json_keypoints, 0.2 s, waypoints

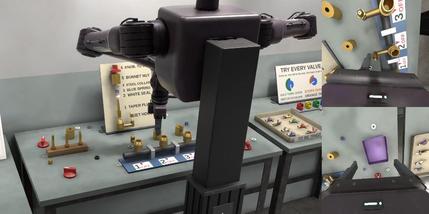R 395 -386 174, 0 0 -100, -10 -100 0, 110. L 321 5 95, 0 0 -100, -94 35 0, 27. Base. Camera -1121 741 896, 82 -42 -40, -43 -90 6
{"right": {"points": [395.4, -385.6, 293.7, 401.4, -321.0, 173.6, 388.7, -450.4, 173.8]}, "left": {"points": [321.6, 4.6, 215.4, 299.6, 12.9, 95.4, 343.3, -3.6, 95.3]}, "base": [0.0, 0.0, 0.000]}

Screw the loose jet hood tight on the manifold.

{"right": {"points": [395.3, -385.7, 293.6, 401.4, -321.2, 173.4, 388.7, -450.6, 173.7]}, "left": {"points": [321.9, 4.5, 215.6, 298.3, 2.2, 95.7, 344.8, 7.0, 95.5]}, "base": [0.2, 0.1, 0.000]}
